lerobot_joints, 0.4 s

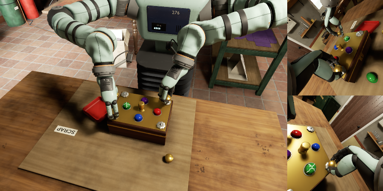R joints 92 49 -68 91 91 -78 66, 605 -76 116, -1 -1 -100, 93 37 -1, 17, tips 14 25 104, 20 54 105, 5 55 105. L joints 114 60 -96 117 87 -64 87, 505 74 116, -1 1 -100, -93 38 1, 17, tips 12 -24 104, 21 -54 106, 5 -54 104. Torso joints 210. Base. Camera 946 119 558, -68 -20 -70, -26 97 -2
{"right_j1.pos": 92.5, "right_j2.pos": 49.4, "right_j3.pos": -68.0, "right_j4.pos": 91.4, "right_j5.pos": 90.5, "right_j6.pos": -78.4, "right_j7.pos": 66.5, "right_grip.pos": 22, "right_thumb_x.pos": 13.8, "right_thumb_y.pos": 24.9, "right_thumb_z.pos": 103.9, "right_index_x.pos": 19.9, "right_index_y.pos": 54.3, "right_index_z.pos": 105.2, "right_middle_x.pos": 5.1, "right_middle_y.pos": 55.4, "right_middle_z.pos": 104.7, "left_j1.pos": 114.3, "left_j2.pos": 60.3, "left_j3.pos": -96.1, "left_j4.pos": 117.1, "left_j5.pos": 87.3, "left_j6.pos": -63.8, "left_j7.pos": 87.1, "left_grip.pos": 21, "left_thumb_x.pos": 12.1, "left_thumb_y.pos": -24.3, "left_thumb_z.pos": 103.9, "left_index_x.pos": 20.7, "left_index_y.pos": -54.1, "left_index_z.pos": 106.0, "left_middle_x.pos": 4.5, "left_middle_y.pos": -54.1, "left_middle_z.pos": 104.4, "t1.pos": 210.5, "forward.pos": 0.0, "left.pos": 0.0, "turn_left.pos": 0.0}

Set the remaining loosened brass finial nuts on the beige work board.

{"right_j1.pos": 86.2, "right_j2.pos": 43.9, "right_j3.pos": -54.8, "right_j4.pos": 71.8, "right_j5.pos": 122.7, "right_j6.pos": -82.5, "right_j7.pos": -6.1, "right_grip.pos": 3, "right_thumb_x.pos": 14.1, "right_thumb_y.pos": 38.6, "right_thumb_z.pos": 99.4, "right_index_x.pos": 18.7, "right_index_y.pos": 47.0, "right_index_z.pos": 103.2, "right_middle_x.pos": 5.1, "right_middle_y.pos": 48.1, "right_middle_z.pos": 102.0, "left_j1.pos": 128.7, "left_j2.pos": 43.3, "left_j3.pos": -108.4, "left_j4.pos": 109.8, "left_j5.pos": 107.9, "left_j6.pos": -91.0, "left_j7.pos": 147.7, "left_grip.pos": 3, "left_thumb_x.pos": 14.8, "left_thumb_y.pos": -38.3, "left_thumb_z.pos": 99.8, "left_index_x.pos": 18.7, "left_index_y.pos": -43.9, "left_index_z.pos": 103.1, "left_middle_x.pos": 4.5, "left_middle_y.pos": -48.5, "left_middle_z.pos": 102.4, "t1.pos": 209.3, "forward.pos": 0.1, "left.pos": 0.0, "turn_left.pos": 0.0}
